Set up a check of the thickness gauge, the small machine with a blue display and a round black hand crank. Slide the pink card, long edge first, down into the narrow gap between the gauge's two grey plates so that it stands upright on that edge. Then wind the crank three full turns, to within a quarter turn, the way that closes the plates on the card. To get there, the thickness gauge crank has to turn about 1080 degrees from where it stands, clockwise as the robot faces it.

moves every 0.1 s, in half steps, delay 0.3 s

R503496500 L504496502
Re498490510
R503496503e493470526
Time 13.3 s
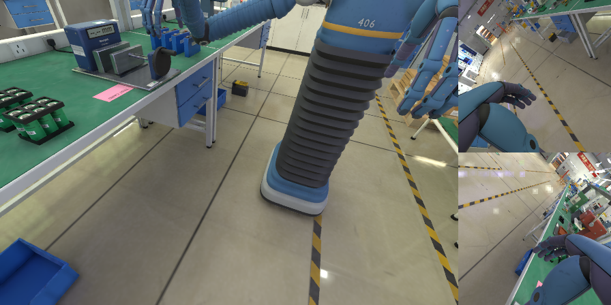C542 R454536434500600500465500406116t515473639i523611642m506611642r489611637e470561549 L567525322500600500535500594116t515527639i523389642m506389642r490388637e693514344

Re491456539 L501496502
Re491452539
Re491454533
Re493456532
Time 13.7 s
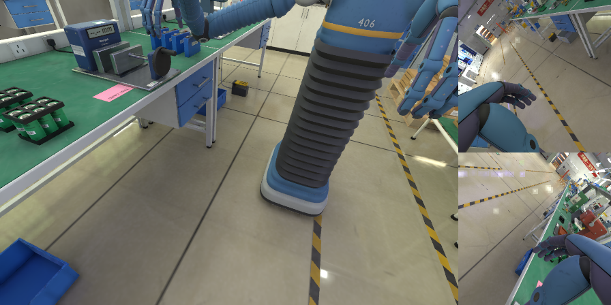C542 R454536434500600500465500406116t515473639i523611642m506611642r489611637e469558552 L567525322500600500535500594116t515527639i523389642m506389642r490388637e693514344

R503496500e493456529
Re495456528
Re495462522
hold
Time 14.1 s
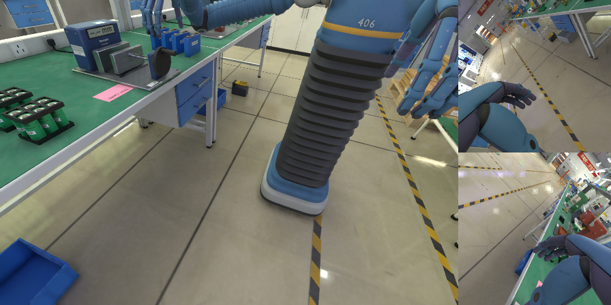C542 R454536434500600500465500406116t515473639i523611642m506611642r489611637e467548559 L566525322500600500535500594116t515527639i523389642m506389642r490388637e693514344

hold
hold
hold
hold
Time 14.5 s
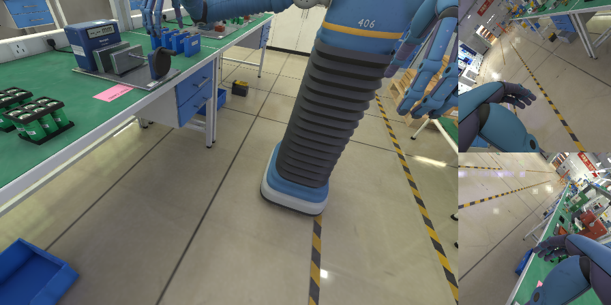C542 R455536434500600500465500406116t515473639i523611642m506611642r489611637e466541563 L567525322500600500535500594116t515527639i523389642m506389642r490388637e693514344

R496496501501494502500t500503501i500497500m500497500r500497500
R484498500501486502500t500506502i500493500m500493500r500493500
R472500500504476502500t500509502i500491500m500490500r500490500
R462504501504468502500t500510501i500490500m500489500r500490500
R454504502505464503500t500509503i500490500m500490500r500490500
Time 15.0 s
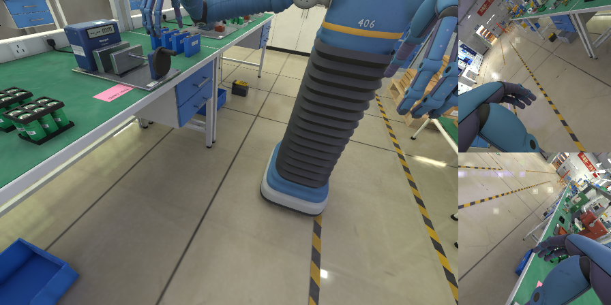C542 R454536434500600501466500406116t515474639i523610642m506610642r489611637e466540563 L566525322500600500535500594116t515527639i523389642m506389642r490388637e693514344

R452504501505462503500t500508502i500489500m500490500r500490500
R452502501505460503500t500511500i500489500m500489500r500489500e488462495
R452502501505460503500t500512500i500489500m500489500r500489500
R452502501505462503500t500504499i500489500m500489500r500489500
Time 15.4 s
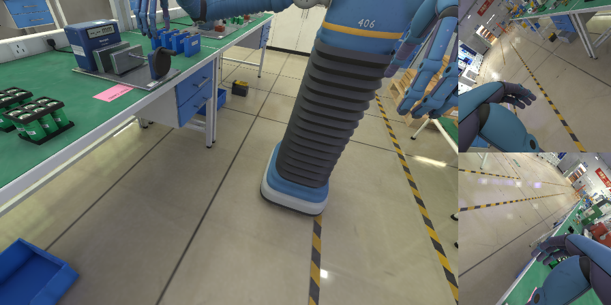C542 R446537434498600504487503401097t515485642i523598642m506597642r490598637e465538562 L566525322500600500535500594116t515527639i523389642m506389642r490388637e693514344

R453502500505462503500t500503500i500489500m500489500r500489500 L504498502
R453502500505462503500t500504498i500490500m500489500r500489500
R452502501505462503500t500508499i500495500m500495500r500495500
R452502501505462503500t500506501i500496500m500496500r500496500
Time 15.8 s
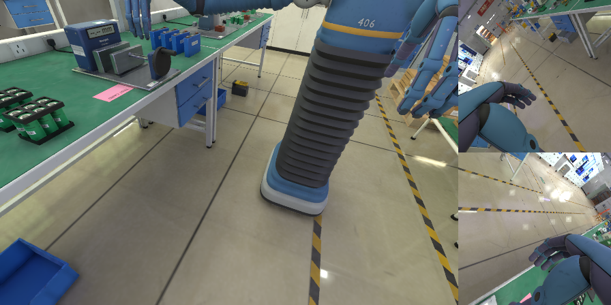C542 R435539434495600507516507402073t515496645i523584642m506584642r490584637e463530561 L566525322500600500535500594116t515527639i523389642m506389642r490388637e693514344

R453502503507462505500t500507501m500499500
R453504503507462505500t500505501
R453508503507460502500t500504500
R450512503507460502500t500504500e493366454
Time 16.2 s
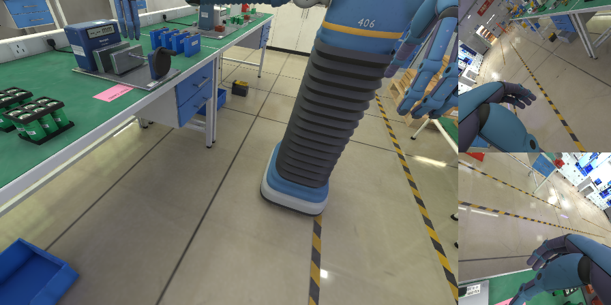C542 R424540434491599509543512411058t515501643i523574642m506574642r490575637e459517557 L567525322500600500535500594116t515527639i523389642m506389642r490388637e693514344

R447518502505462503500i500498500m500499500e495384441
R446530504505462503500t500509501i500495499m500497499e496410433
R443538503505462503500t500501500i500500499m500499500
R443556500505464503500i500502500m500501500
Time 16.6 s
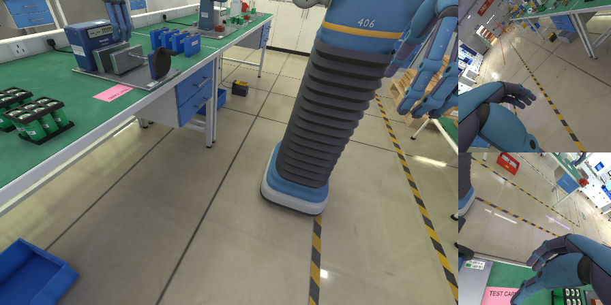C542 R412542434486598510566517427051t515507644i523573642m506573642r490574637e457492551 L567525322500600500535500594116t515527639i523389642m506389642r490388637e693514344

R443572500504468505500
R446580501504472505500
R451580504503478503500
R464562504503484503500
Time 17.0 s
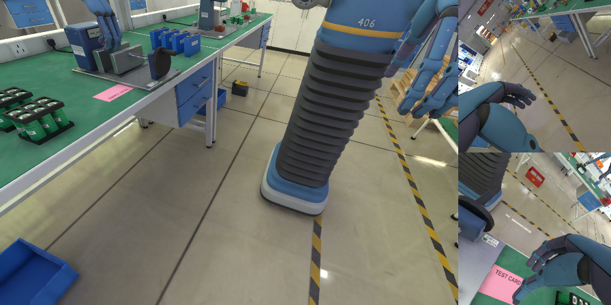C542 R400552434481598510583521449045t515511644i523571641m506572642r490574637e456478537 L567525322500600500535500594116t515527639i523389642m506389642r490388637e693513344

R477540504501490502500
R491516502501494502500
R500502503
hold
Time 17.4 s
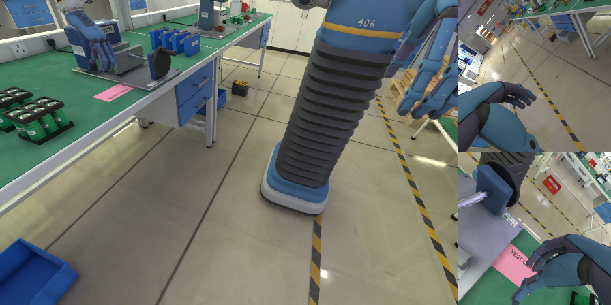C542 R389569434479597509590523464048t515510644i523573642m506573642r490574637e455478523 L566525322500600500535500594116t515527639i523389642m506389642r490388637e693514344

hold
hold
hold
hold
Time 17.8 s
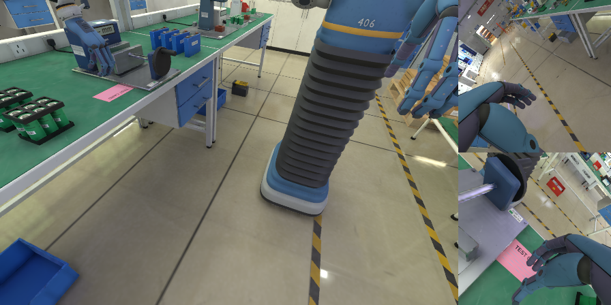C542 R387572434478597509591524466048t515510644i523573642m506573642r490574637e455479520 L567525322500600500535500594116t515527639i523389642m506389642r490388637e693513344

R505490503
hold
R504492505
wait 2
R504510499
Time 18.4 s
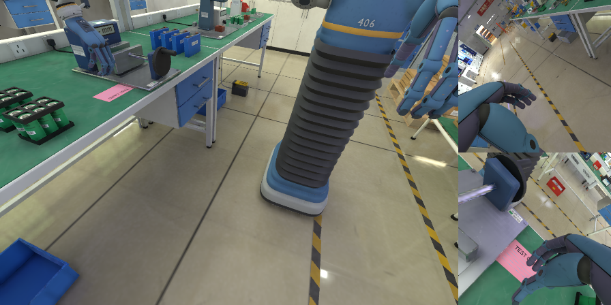C542 R387571434478597509591524466048t515510644i523573642m506573642r490574637e455479521 L567525322500600500535500594116t515527639i523389642m506389642r490388637e693513344

R505530496
R503550495
R502558493
R503552497
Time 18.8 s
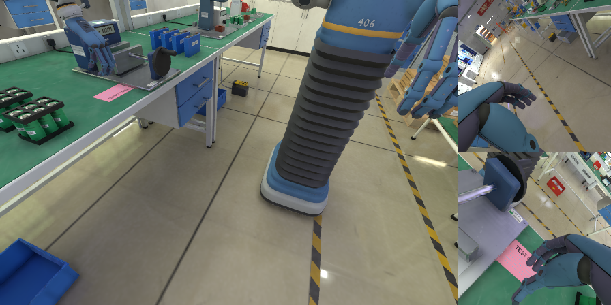C542 R387572434478597509591524466048t515510644i523573642m506573642r490574637e455479520 L567525322500600500535500594116t515527639i523389642m506389642r490388637e693513344

R503538500498500501500
R504524502
R504516502
R503512503i500503501
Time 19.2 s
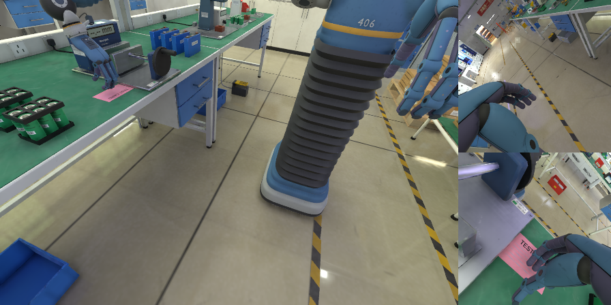C542 R387584433478597509591524466048t515510644i523573642m506573642r490574637e454483515 L566525322500600500535500594116t515527639i523389642m506389642r490388637e693514344

R504510502
R515508493i500506502m500503502
R530508483i501508503m500505503
R542506473i501511504m500507503
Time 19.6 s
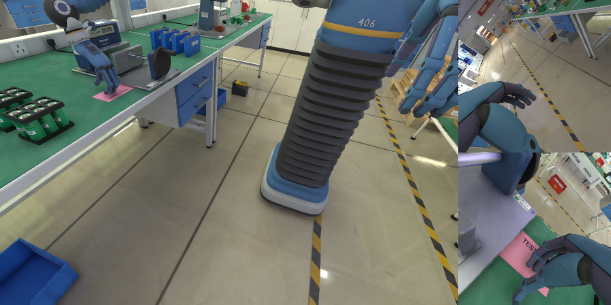C542 R388588432478597508591523466044t515510644i523569640m506571641r490574637e454484514 L567525323500600500535500594116t515527639i523389642m506389642r490388637e693513344

R551506468i501513504m501509504e503490482
R556506467i501515504m501510504e502488477
R556508467i501516504m501510504
R553508466i501517504m500511504
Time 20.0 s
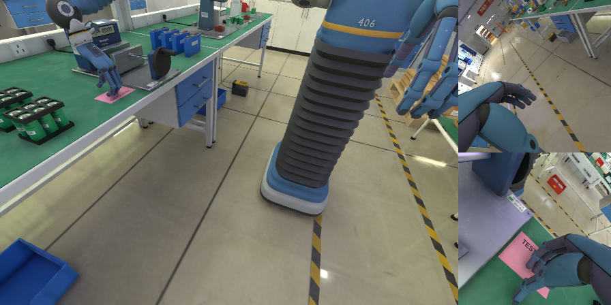C542 R392588429478597508591523466041t515510644i523566640m506568640r490574637e454483514 L566525323500600500535500594116t515527639i523389642m506389642r490388637e693514344

R551510468i501518503
R544510474i501519503m500511503
R533510483i501519503
R520512493i501519503m501510503
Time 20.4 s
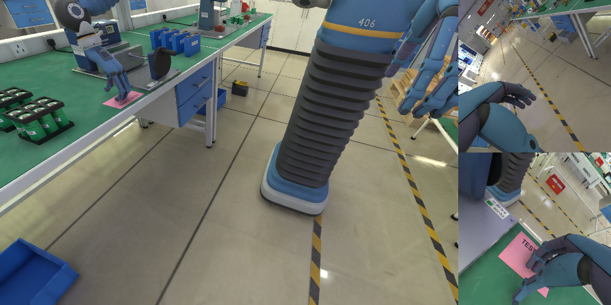C542 R403587421478597508591523466043t515510644i523567641m506570641r490574637e454480512 L567525323500600500535500594116t515527639i523389642m506389642r490388637e693514344

R510512499i502519503m501510503
Ri502519503
Ri502519502
Rm500507503
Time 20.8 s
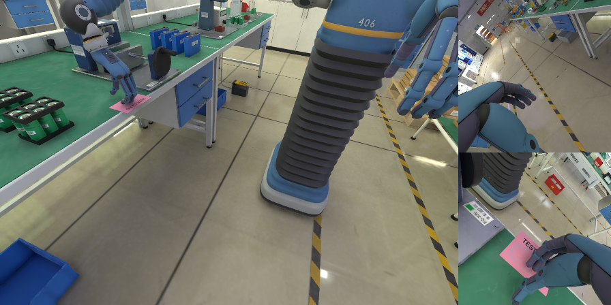C542 R409587416478597508591523466046t515510644i522570642m506573642r490574637e455479511 L567525323500600500535500594116t515527639i523389642m506389642r490388637e693514344

Ri501516502m500506503
Rm500505503
Rm500504503
Ri501512503m500503503
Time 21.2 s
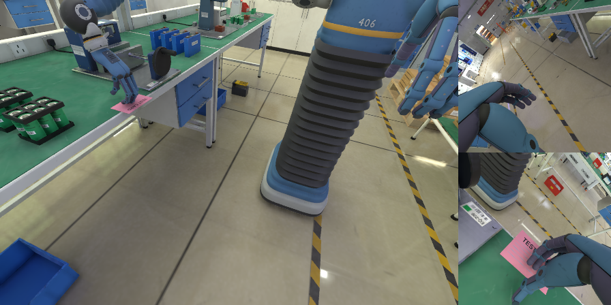C542 R410587416479598508591522466051t515510644i523575642m507576642r490574637e455479511 L567525322500600500535500594116t515527639i523389642m506389642r490388637e693514344

R501506507i501511503m500502502
R501488507
R516478494503500510500i502509502m500501501
R541474474507500520500i501505501m500497499
R567476455510500528500i500498499m500496498e516444453
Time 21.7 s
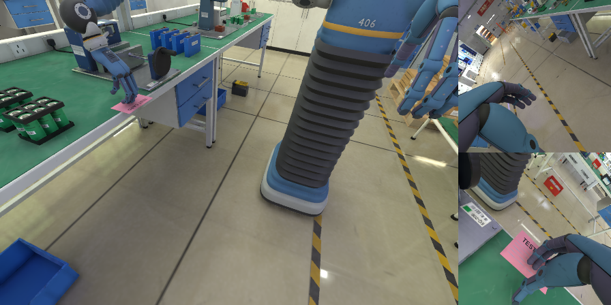C542 R410586416479598507591522466052t515510644i523578644m506577644r490574637e455479511 L567525322500600500535500594116t515527639i523389642m506389642r490388637e692514344

R582484442513498534500i499490498m500496498e524432425
R573508447511498532500i499489498e525446414
R544540469508500525500i499492498e517478421 L503498500
R509550492506500516500i500496499
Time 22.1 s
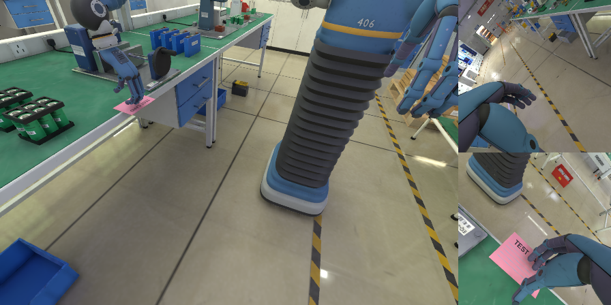C542 R418583410465593513587537468054t515510644i524584644m506575643r490574637e456472509 L567525323500600500535500594116t515527639i523389642m506389642r490388637e693514344

R484532508 L498496504
R472510513
R473498515500500500500
R484492508t499500500r500498500
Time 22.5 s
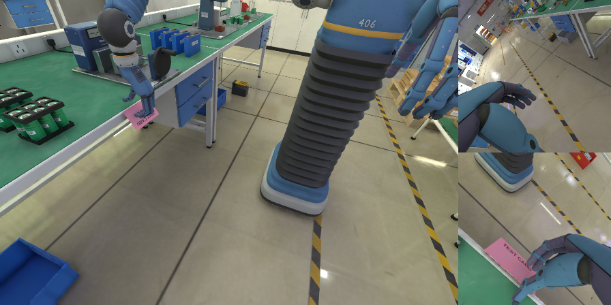C542 R424590404450585518580553471048t515510644i523574642m506574643r490574637e460464496 L567525322500600500535500594116t515527639i523389642m506389642r490388637e693513344

R497486503t500505500i499497499m500498499
R503484500t500501500i500498500m500498500r500499500
R506484501t500504500i500495500m500495500r500496500
R506484501t500504500m500495500r500495500
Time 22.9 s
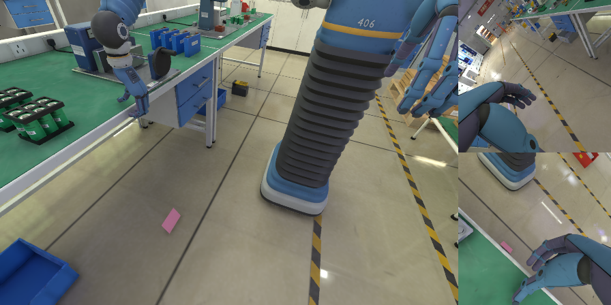C542 R418591406450585518580553471048t515510644i523573642m506574642r490573637e460466496 L567525323500600500535500594116t515527639i523389642m506389642r490388637e693513344

R506484501i500495500m500495500r500495500
R506484501t500505500i500495500m500495500r500495500
R506484501i500495500m500495500r500496500
R507482499t500505500i500495500m500495500r500495500
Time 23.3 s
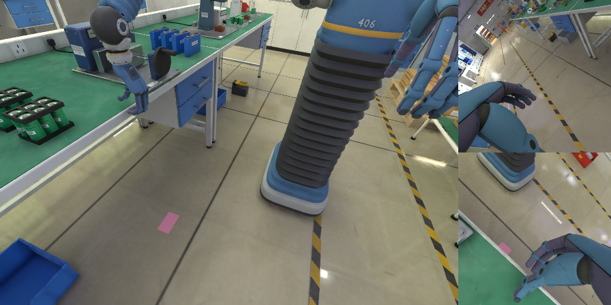C542 R419588406450585518580553471037t515516644i523568642m506568642r490568637e460465497 L566525323500600500535500594116t515527639i523389642m506389642r490388637e693514344

R507484499t500501500i499500500m500499500r500496500
R506484501t500506500i499498499m500499499r500495500
R506484501t500501500i500499500m500498500r500499500
R506484501t500505500i501496500m500495500r500497500
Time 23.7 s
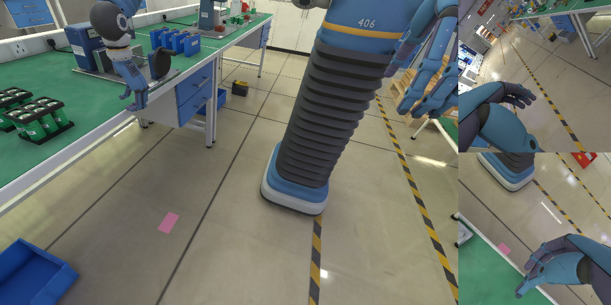C542 R420586406450585518580553471026t515521644i523562642m506562642r490562637e460464498 L566525322500600500535500594116t515527639i523389642m506389642r490388637e693514344

R506482501t500505500r500496500e502498490
R506482501i500496500m500495500r500495500e502498490
R507482499t500504499i500496500m500495500r500495500e504496489
R506488501t500503499i500496500m500495500
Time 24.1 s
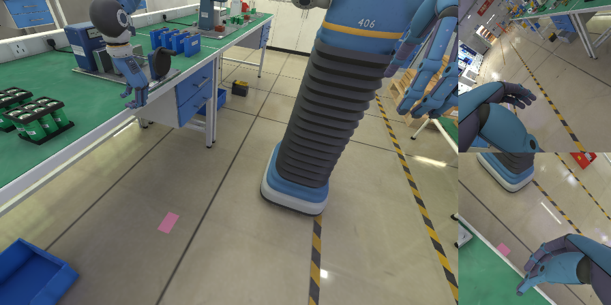C542 R421583405450585518580553471019t515525644i523560642m506559642r490559637e460463499 L566525322500600500535500594116t515527639i523389642m506389642r490388637e693514344

Ri500496500m500496500
Rt499502500i500499500m500499500
Rt500506500i499497499m500498499r500495500
R504494502t499503500i500498500m500497500r500497500
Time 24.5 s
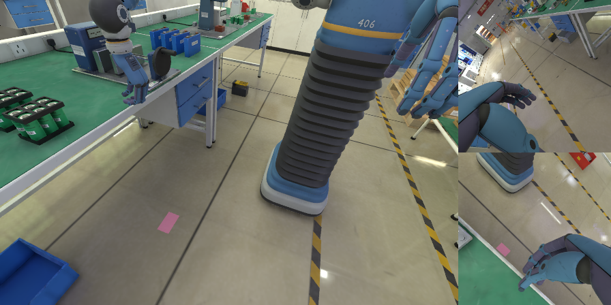C542 R421581405450585518580553471007t516532644i523555642m506553642r490553637e461461499 L567525322500600500535500594116t515527639i523389642m506389642r490388637e693514344

R504492502t500504499i500496500m500495500r500495500
Rt500502499i500497501r500496500
Ri500496500m500496500
Ri500495500m500497500
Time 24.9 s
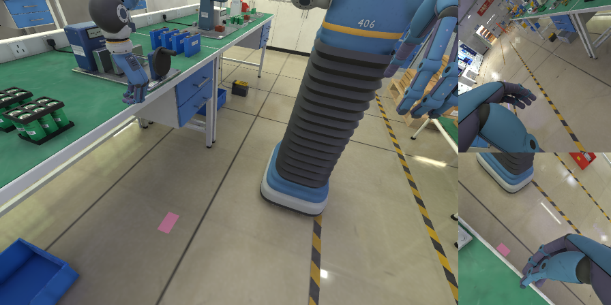C542 R421581405450585518580553471000t515536644i523552642m506550642r490549638e461461499 L566525323500600500535500594116t515527639i523389642m506389642r490388637e693514344

Rt500503500i500499500m500499500
Rt500505500i499498499m500499499
Rm500499499
Rm500498499
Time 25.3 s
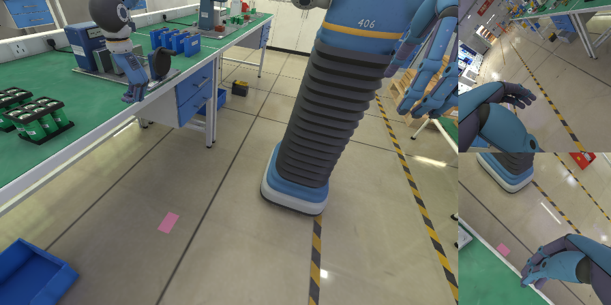C542 R421581405450585518580553471000t515537643i523548643m506547643r490546638e461460499 L566525322500600500535500594116t515527639i523389642m506389642r490388637e693514344

R501492502
R500476503
R494456505
R476442512 L504496502
R460442518
R460454518
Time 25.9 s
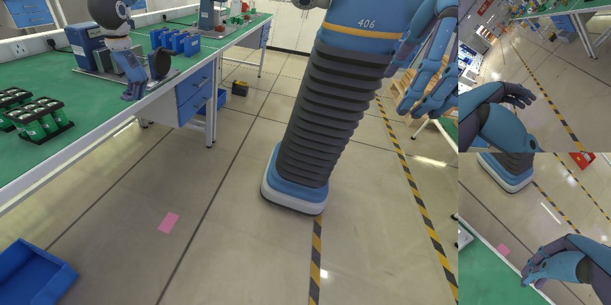C542 R421578405450585518580553471000t515538643i523549642m506547642r490546638e461460499 L566525322500600500535500594116t515527639i523389642m506389642r490388637e693514344

R472468513
R485480507
hold
hold
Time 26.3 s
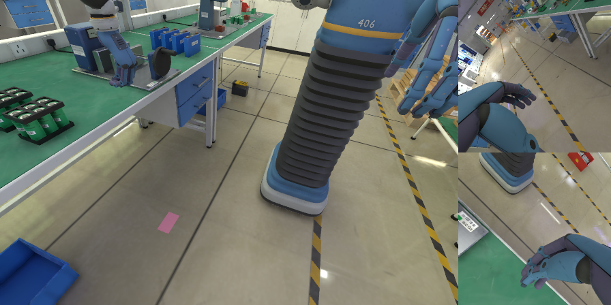C542 R413568408451585518580553471000t515538643i523549642m506547642r490546638e461459505 L567525323500600500535500594116t515527639i523389642m506389642r490388637e693514344

hold
hold
R503494503
R501492504
R499490508500502503500
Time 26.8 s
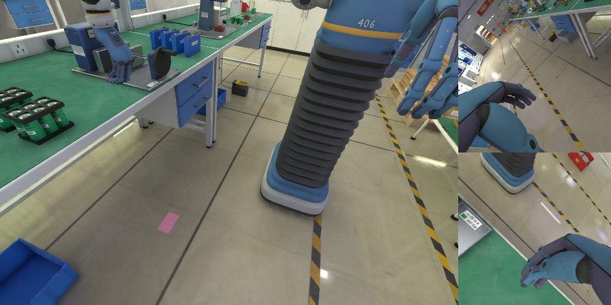C542 R412567409450585518580553471000t515538643i523549642m506547642r490546638e461459505 L567525322500600500535500594116t515527639i523389642m506389642r490388637e693514344

R497490513
R496486514501504502500
R496484517501504502500
R494484518500504503500
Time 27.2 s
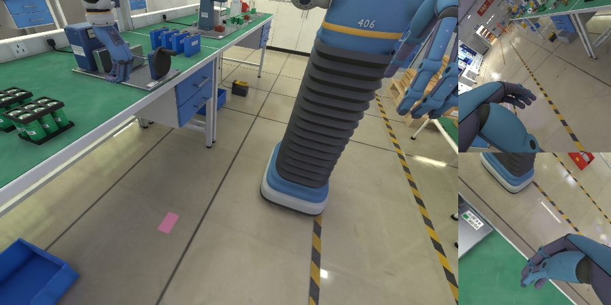C542 R411566410450584519579554471000t515538643i523549642m506547642r490546638e461458506 L566525322500600500535500594116t515527639i523389642m506389642r490388637e693514344

R494484524500506503500
R492480525500508503500
R492480528500508503500
R490478529500506503500
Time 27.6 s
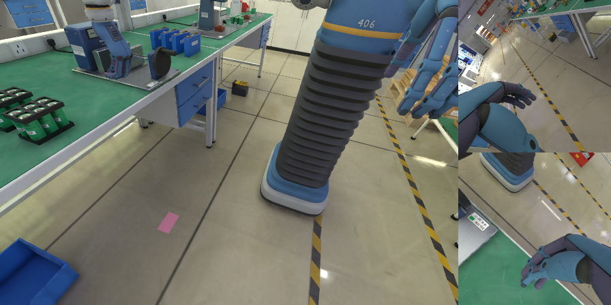C542 R410564413449584520578555469000t515538643i523549642m506547642r490546638e461458509 L567525322500600500535500594116t515527639i523389642m506389642r490388637e693514344

R491480533503508503500
R491478533501510504500
R491478536501510504500
R491478539500510503500
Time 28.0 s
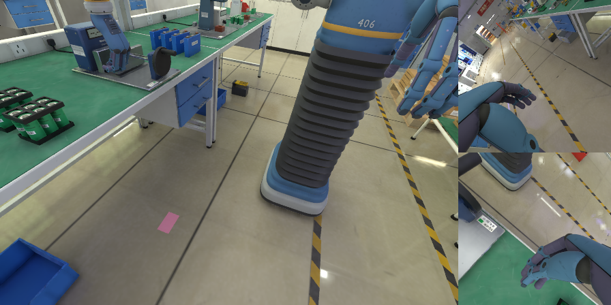C542 R407561419449583523575556464000t515538643i523549642m506547642r490546638e461457515 L567525322500600500535500594116t515527639i523389642m506389642r490388637e693514344

R491480539500510503500
R492482540501510504500
R495482541501512504500
R495482541501512504500
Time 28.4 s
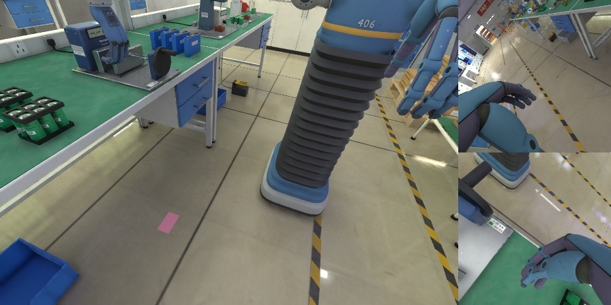C542 R405557427449582527571558459000t515538643i523549642m506547642r490546638e461457522 L567525322500600500535500594116t515527639i523389642m506389642r490388637e693514344

R495484541500512503500e497514531
R498486541500512503500e497518534
R499488540500514503500e497522534
R499490540501514504500e499518530
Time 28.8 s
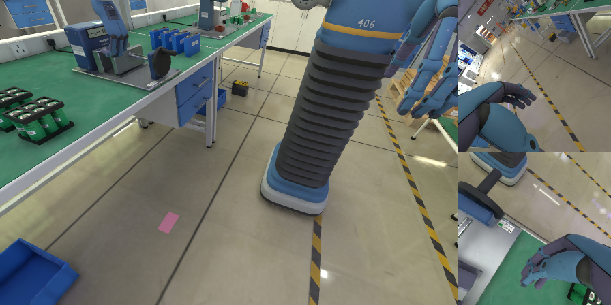C542 R403555435449580531565560454000t515538643i523549642m506547642r490546638e461457530 L567525322500600500535500594116t515527639i523389642m506389642r490388637e693514344

R502492537500512503500e499520530
R505492535500512503500e498524533
R507496533498514504500e497528531
R507498530498514504500e497530528
